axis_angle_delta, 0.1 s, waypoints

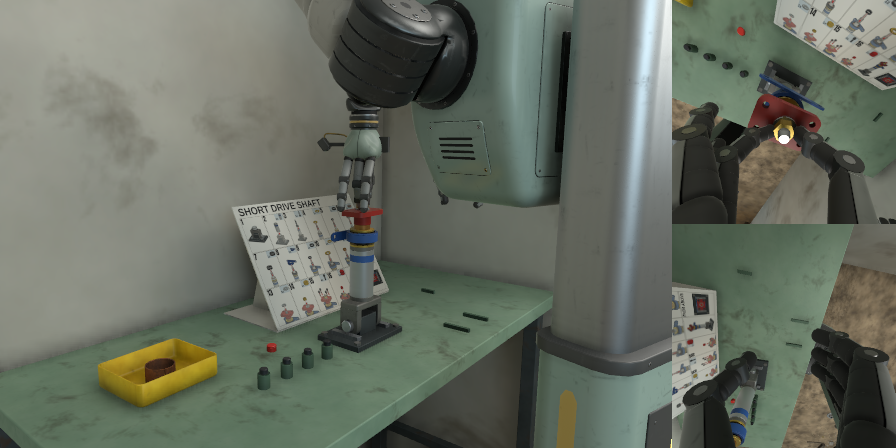R 457 -309 279, 0 0 -100, -85 -53 0, 63, tips 0 -41 144, 23 40 146, 0 40 146, -23 39 147. L 450 -11 294, 0 0 -100, 63 -78 0, 18, tips 0 19 144, 23 -80 145, 0 -16 146, -23 -78 145. Base. Camera -437 635 423, 83 -54 -16, -55 -84 0

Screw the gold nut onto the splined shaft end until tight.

right position: 0.0 0.1 0.0; rotation: 0.73 0.17 -0.66 0.4; gripper: 6.4; thumb: 0.0 0.0 0.0; index: 0.0 0.0 0.0; middle: 0.0 0.0 0.0; ring: 0.0 0.0 0.0
left position: 0.0 0.1 0.0; rotation: -0.04 -0.17 -0.98 0.6; gripper: 2.0; thumb: 0.0 0.1 0.0; index: 0.0 -0.1 0.0; middle: 0.0 -0.1 0.0; ring: 0.0 0.0 0.0
base: 0.0 0.0 0.0
